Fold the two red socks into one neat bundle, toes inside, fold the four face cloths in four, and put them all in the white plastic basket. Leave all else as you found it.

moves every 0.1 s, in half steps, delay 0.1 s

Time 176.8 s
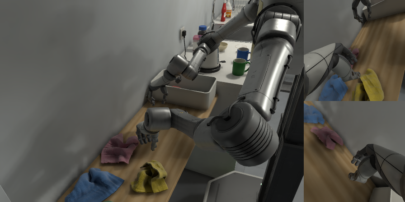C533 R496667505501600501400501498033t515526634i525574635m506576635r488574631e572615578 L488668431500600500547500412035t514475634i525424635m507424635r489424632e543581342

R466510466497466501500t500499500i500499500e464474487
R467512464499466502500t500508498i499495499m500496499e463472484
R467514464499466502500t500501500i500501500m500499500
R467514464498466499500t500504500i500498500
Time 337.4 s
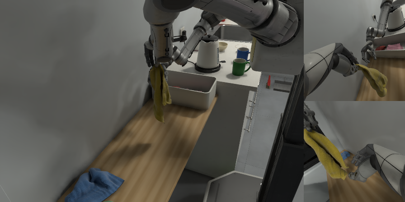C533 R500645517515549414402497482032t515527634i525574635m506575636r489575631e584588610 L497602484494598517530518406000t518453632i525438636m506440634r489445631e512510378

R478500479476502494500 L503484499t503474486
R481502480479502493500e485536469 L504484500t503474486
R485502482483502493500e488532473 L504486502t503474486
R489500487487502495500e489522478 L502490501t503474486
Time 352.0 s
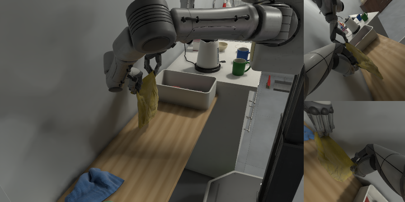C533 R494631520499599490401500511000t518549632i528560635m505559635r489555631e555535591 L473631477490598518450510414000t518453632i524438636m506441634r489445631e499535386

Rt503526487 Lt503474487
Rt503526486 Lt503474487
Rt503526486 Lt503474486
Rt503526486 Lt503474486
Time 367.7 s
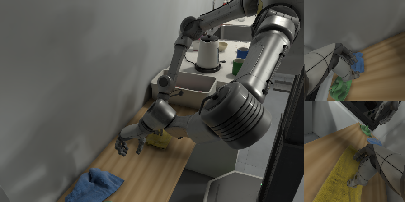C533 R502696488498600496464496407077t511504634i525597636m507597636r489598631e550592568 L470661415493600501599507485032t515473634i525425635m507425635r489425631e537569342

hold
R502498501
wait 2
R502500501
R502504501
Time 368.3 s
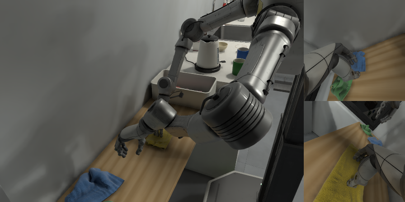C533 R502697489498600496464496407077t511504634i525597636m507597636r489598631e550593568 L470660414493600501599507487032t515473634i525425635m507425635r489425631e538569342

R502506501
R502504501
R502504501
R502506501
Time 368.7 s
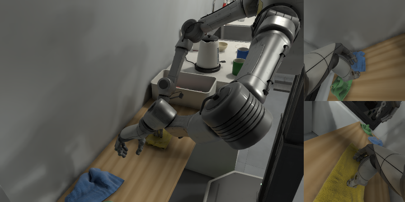C533 R501698489498600496463496407077t511504634i525597636m507597636r489598631e551594567 L470660414493600501599507487032t515473634i525425635m507425635r489425631e538569342

hold
Ri500501500m500501500
hold
hold
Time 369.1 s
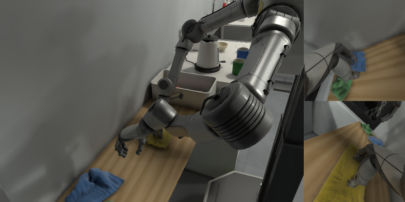C533 R501699489498600497463496407077t511504634i525597636m507597635r489598631e550594567 L470660414493600501599507487032t515473634i525425635m507425635r489425631e537569342

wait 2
Rt500503500i500498500m500498500r500497500
Rt500506500r500495500
Rt501516500i500493500m500496500r500495500
Rt501525499i499488500m500493499r500496500
Rt502532496i499483499m500490499r500496500
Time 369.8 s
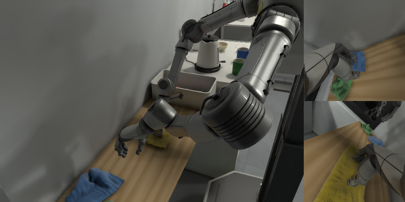C533 R501698489498600497463496407062t513514634i525591636m507593635r489593631e550594567 L470660414493600501599507487032t515473634i525425635m507425635r489425631e537569342

Rt501523496i499486499m500490499r500494500
Rt500510498i500490499m500490500r500491500
R504502500t498500500m500491500r500490500
R504502502t498496502r500489500
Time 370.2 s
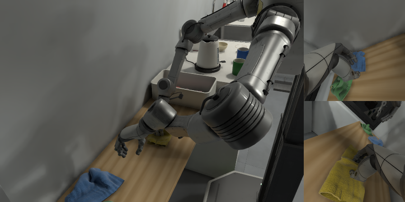C533 R501699488498600496463496407029t516534631i524578635m507581635r489584631e551595567 L470661414493600501599507487032t515473634i525425635m507425635r489425631e537569342

R504504502t498495502r500491500
Rm500497500r500493500
Rt499495501r500495500
hold
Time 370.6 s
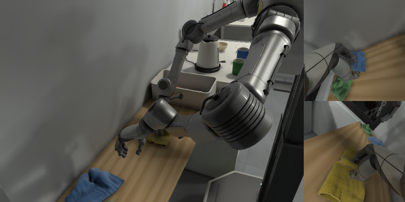C533 R501699488498600496463496407028t516532633i524576635m507577634r489574632e551595567 L470660414493600501599507487032t515473634i525425635m507425635r489425631e537569342

Ri501500501m500499501
R505506503t499494502i501501501m500500501r499500500
Rt498490502i501505501m500505501r500506500
R504504505t497485501i500509500m500509500r500512500
Rt497484501i500511500m500511500r500512500
Rt497484500i500509500m500509500r500509500
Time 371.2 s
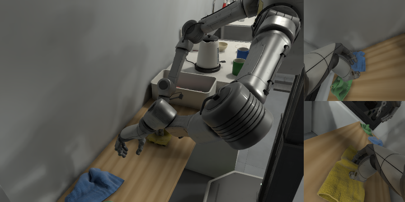C533 R501699488498600496463496407041t514525634i525582635m507582635r489582632e551595567 L470660414493600501599507487032t515473634i525425635m507425635r489425631e537569342

Rt498487500i500507500m500506500
Rt498488500m500504500
Rt498490500
Rt500499501i500497500m500497500r500498500
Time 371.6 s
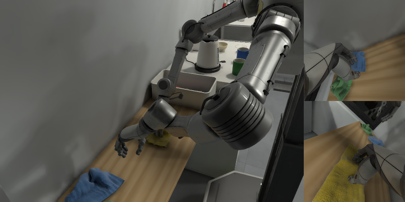C533 R501699488498600496463496407058t513515633i525589635m507589635r489588632e551594566 L470660414493600501599507487032t515473634i525425635m507425635r489425631e537569342

Rt500506500i500497500m500499500r500496500
Rt501517499i500491500m500496500
Rt502528495i499486498m500494499
Rt503535491i499482497m500490498
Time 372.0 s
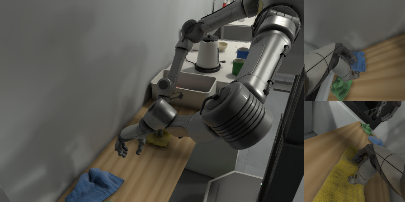C533 R501699489498600497463496407049t514521633i525584635m507587635r489584632e550594566 L470660414493600501599507487032t515473634i525425635m507425635r489425631e537569342

Rt502526493i499485497m500490499r500496500
Rt500512497i500490498m500492499r500493500
Rt498499502i500495500m500495501r500491500
R505504503t497494503i500497500r500492500
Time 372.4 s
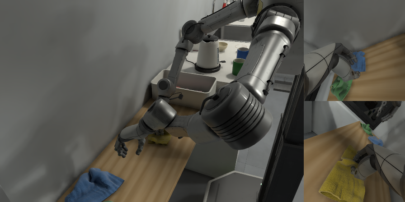C533 R501699488498600496463496407012t518546628i524572633m507576633r489579632e551595567 L470661414493600501599507487032t515473634i525425635m507425635r489425631e537569342

Rt497492503i500499501r500494500
Rt498493503r500496500
Rt498493503i500501501m500500501r500497500
Rt498493502r500499500
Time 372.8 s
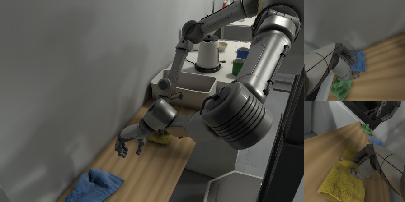C533 R501699488498600496463495407017t517540632i524571634m507574634r489572632e551595567 L470660414493600501599507487032t515473634i525425635m507425635r489425631e537569342

R505506503t498491502i501503501m500501501r500502500
Rt498487502i501505501m500502501r500505500
Rt498487502i501506501m500503501r500506500
R504504502t498486502
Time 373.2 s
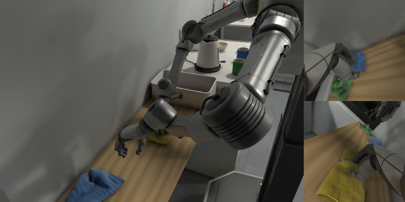C533 R501699488498600496463495407025t516533632i525573635m506575635r489576632e551595567 L470660414493600501599507487032t515473634i525425635m507425635r489425631e537569342

Rt498487502i500506501
Rt498488502m500502501
R505506503t498489502
Rt499497501i501500500m500501500r500496500
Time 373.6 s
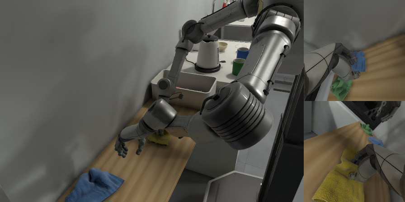C533 R501699488498600496463496407035t515526634i524577635m506577635r489578632e551595566 L470660414493600501599507487032t515473634i525425635m507425635r489425631e537569342

Rt500506499i500496499m500498499r500494500
R504506505t501514497i500492498m500496499
R505504503t501519496i499490498m500494499
Rt502524492i499487497m500493498r500498499
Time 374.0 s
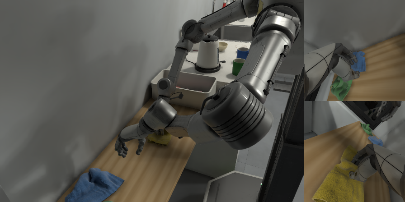C533 R501699489498600496463496407020t516536632i525571634m506573634r489572632e551595567 L470660414493600501599507487032t515473634i525425635m507425635r489425631e537569342

R504504500t502522492i499487497m500492498r500497500 L502498501
Rt500513495i499490498r500496500
R504504502t499508498i499493499m500496500r500496500
Rt499504499i499495499r500496500
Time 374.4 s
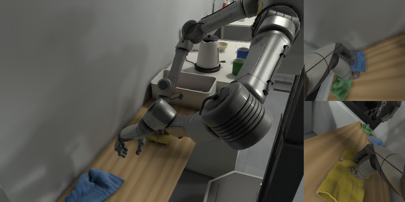C533 R501699488498600496464496407009t518543631i524567634m507569634r489569632e551595567 L470660414493600501599507487032t515473634i525425635m507425635r489425631e537569342

Rt499501500i500497499m500498500
R504506502t499498501i500498500m500499500r500497500
Rt499497501i500499500
Rt499498501
Rt499498501m500500501
Rt500505499i500496499m500498500
Rt501514496i499491498m500495499
Rt501518493i499489496m500494498
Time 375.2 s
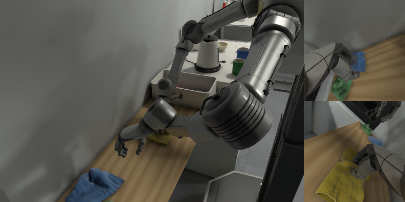C533 R501699488498600496464495407010t517541632i524566634m507568634r489566632e551595566 L470660414493600501599507487032t515473634i525425635m507425635r489425631e537569342

R505504503t501517493r500498500
Rt502522490i498485495m499492497
R505506503t502523489i498484494m499491497
Rt502523489r500498499
Rt502523489i499484494r500498499
Rt502524489m500491497
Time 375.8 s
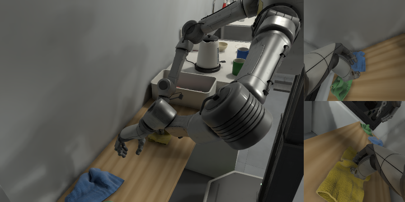C533 R501699488498600496464495407007t518543631i524566634m506567634r489564632e551595567 L470660414493600501599507487032t515473634i525425635m507425635r489425631e537569342

Rt502524489i498483494r500498500
Rt502524489
Rt502524489r500497500
Rt502524489i498483494m500491497
Rt502525489
Rt502525489i498482494m500490497
Rt502525488r500497499
Rt503526488m499490496
R505506503t503526488i498481493m499489496
Rt503526488r500497499
Rt503527488
Rt503527487r500496499
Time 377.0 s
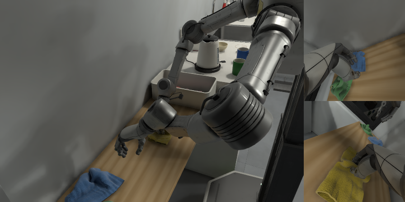C533 R501699488498600496463495407006t517543632i525565635m506565635r489562632e551595567 L470661414493600501599507487032t515473634i525425635m507425635r489425631e537569342

R504502505t503527487
R505496503t503527487i497481492
R505488503t503527487m500489495
R504476502501500498500t503528487
R504464502t503528487
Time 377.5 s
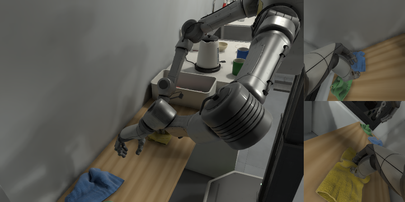C533 R501697489498600496463496407006t517543632i525565635m507565635r489561632e550592568 L470661414493600501599507487032t515473634i525425635m507425635r489425631e537569342

R502458501t503528487
R502456501t503528486m499489495
R502458501501498498500t503528486
R502458501t503528486i497480492
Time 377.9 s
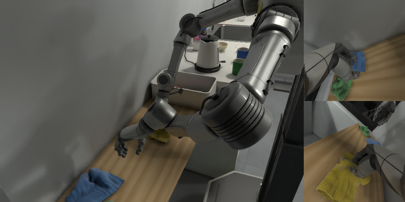C533 R501690489499600496463496407005t518543633i525565635m507565635r489561632e548586569 L470660414493600501599507487032t515473634i525425635m507425635r489425631e537569342

R502456501503500499500t503528486
R504456500t503528486
R504456502503500499500t503528486
R504458502t503528486m500488495
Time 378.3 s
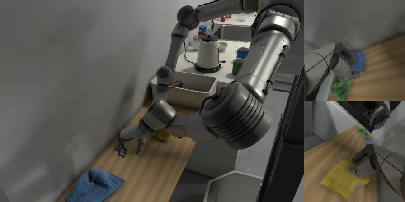C533 R501681488499600498463498407005t517543633i526564635m506565635r489561632e544576570 L470661414493600501599507487032t515473634i525425635m507425635r489425631e537569342

R502456501503500499500t503528486
R502456501503502499500t503528486
R502456501t503529486r500497500
R503458504501502498500t503529486
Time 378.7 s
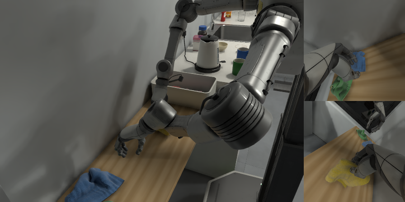C533 R501671489500600500462500407005t517543633i526564635m507565636r489561632e542563570 L470661414493600501599507487032t515473634i525425635m507425635r489425631e537569342

R503460504t503529486
R503460506501502498500t503529486
R505460507500504500500t503529486
R506460510500506500500t503529486
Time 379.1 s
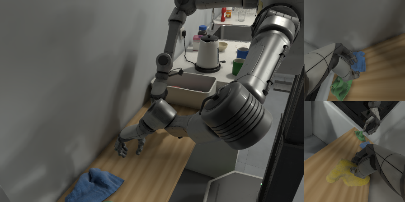C533 R501663490501600500461501408005t517543633i527564635m507565636r489560633e541554570 L470661414493600501599507487032t515473634i525425635m507425635r489425631e537569342

R507460513500506500500t503529486
R507460516500508500500t503529486
R508460518500510500500t503529486
R509460521500512500500t503529486
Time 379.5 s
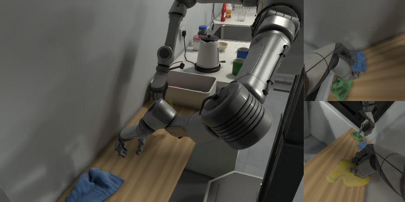C533 R502655492500600500456500410005t517543633i527564635m507565636r489560633e542546573 L470661414493600501599507487032t515473634i525425635m507425635r489425631e537569342

R508462523500512500500t503529486
R508464523500512500500t503529486
R509468521501512498500t503529486
R508472518501510498500t503529486
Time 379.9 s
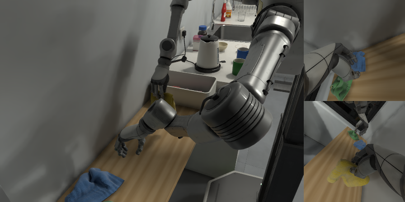C533 R503648497500600500448500415005t517543633i527563635m507565636r489560633e545538576 L470661414493600501599507487032t515473634i525425635m507425635r489425631e537569342

R507478516500508500500t503529486
R506486510t503529486
R506494506500502500500t503529486
Rt503529486
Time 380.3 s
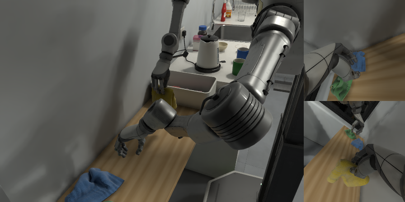C533 R504644499501600500444500417005t517543633i527563635m507565636r489560633e546535578 L470661414493600501599507487032t515473634i525425635m507425635r489425631e537569342

Rt503529486
R502498501t503529486
Rt503529486
Rt503529486
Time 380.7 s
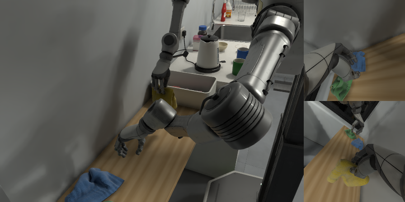C533 R504644499501600500444501417005t517543633i527563635m507565636r489560633e546534578 L470661414493600501599507487032t515473634i525425635m507425635r489425631e537569342

Rt503529486
Rt503529486
Rt503529486
Rt503529486
Rt503529486
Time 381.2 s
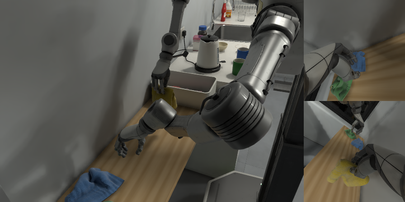C533 R504644499501600500444501417005t517543633i527563635m507565636r489560633e546534578 L470661414493600501599507487032t515473634i525425635m507425635r489425631e537569342

Rt503529486
Rt503529486
Rt503529486
R504498502500502500500t503529486
R505492507500504500500t503529486
R506484515500506500500t503529486
R508476523502510501500t503529486
R511470529502514501500t503529486
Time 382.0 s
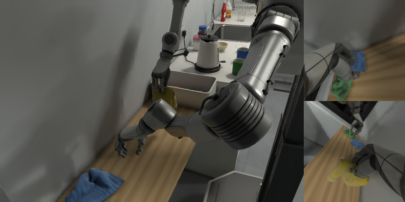C533 R505642501501600500441501419005t517543633i527563635m507565636r489560633e547531579 L470661414493600501599507487032t515473634i525425635m507425635r489425631e537569342

R513466535501516498500t503529486
R515464540501518498500t503529486
R516466541503518499500t503529486e520454509
R516468538503518499500t503529486e519456506
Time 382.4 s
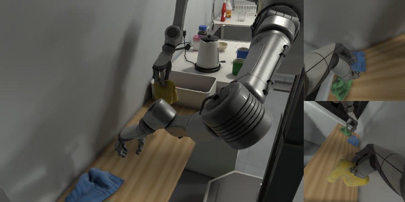C533 R507635508501600501432502427005t517543633i527563635m507564636r489560632e552522583 L470661414493600501599507487032t515473634i525425635m507425635r489425631e537569342

R516474538501518498500t503529486r500498499e518464508
R517480539501518498500t503529486e519470511
R516486541503520499500t503529486e518474510
R519490540504520497500t503529486
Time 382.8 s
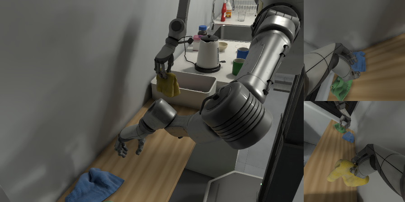C533 R510631516502600502423503436004t517543633i527563635m507564636r489559632e557515586 L470661414493600501599507487032t515473634i525425635m507425635r489425631e537569342

R520490538504520497500t503529486
R520492538502520496500t503529486
R520492538502520496500t503529486
R520492538502520496500t503529486
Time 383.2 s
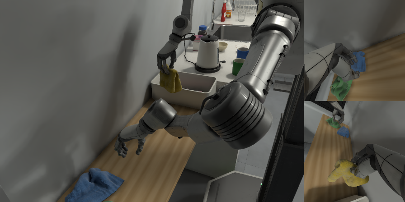C533 R514629524505600503415505448004t517543633i527562635m507564635r489559632e561511588 L470661414493600501599507487032t515473634i525425635m507425635r489425631e537569342

R520492538505520496500t503529486
R520494538503520495500t503529486
R520494538502522496500t503529486e519492515
R523494538502522496500t503529486e523500524
